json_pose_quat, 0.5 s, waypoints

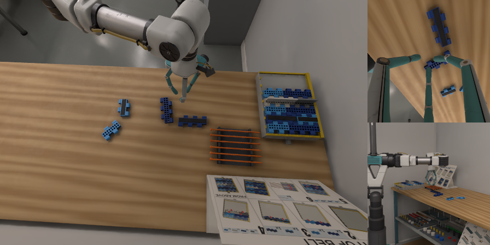R 323 -542 108, -4 -10 -99, -36 -93 11, 33, tips 0 -29 199, 17 10 200, -17 9 200. Base. Camera 511 -807 682, -19 28 -94, 84 54 0
{"arm": {"position": [0.323, -0.542, 0.108], "rotation": [0.054, 0.981, -0.186, -0.009], "gripper": 0.033, "thumb": [0.000, -0.029, 0.199], "index": [0.017, 0.010, 0.200], "middle": [-0.017, 0.009, 0.200]}, "base": [0.000, 0.000, 0.000]}

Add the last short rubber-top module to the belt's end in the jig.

{"arm": {"position": [0.207, -0.631, 0.108], "rotation": [0.021, 0.938, -0.345, -0.006]}}
